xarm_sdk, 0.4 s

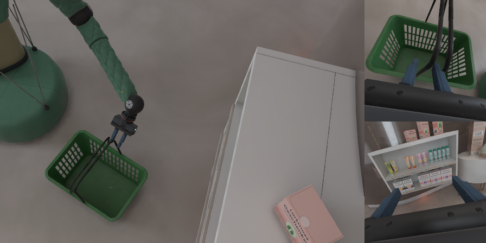R 674 -202 1098, 78 62 -11, 62 -78 1, 110. L 631 308 361, 35 -68 -64, -89 -46 0, 31. Camera 1340 109 2193, -32 26 -91, 51 86 6
right.set_servo_cartesian([674.1, -201.7, 1097.5, 172.3, -83.7, 46.0])
right.set_gripper_position(850)
left.set_servo_cartesian([630.8, 307.7, 360.6, 179.9, -50.1, -62.8])
left.set_gripper_position(239)

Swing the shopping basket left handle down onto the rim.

right.set_servo_cartesian([674.2, -201.6, 1097.4, 171.5, -83.7, 46.8])
left.set_servo_cartesian([664.8, 270.2, 387.8, 180.0, -49.9, -62.8])
